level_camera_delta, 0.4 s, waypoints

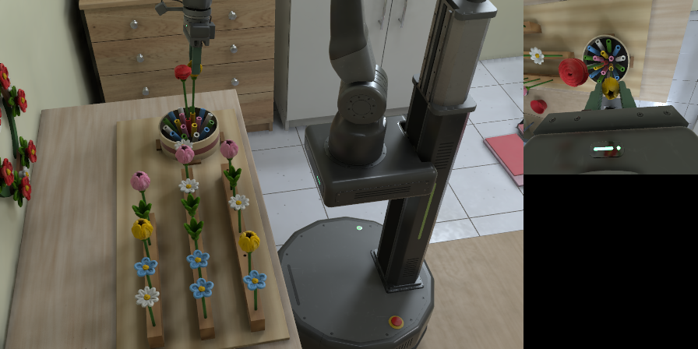R -173 816 1247, -10 97 -24, -27 20 94, 29. Base. Camera 1030, 0 69 72, 100 0 0

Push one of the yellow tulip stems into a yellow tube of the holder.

R500500500500500500514
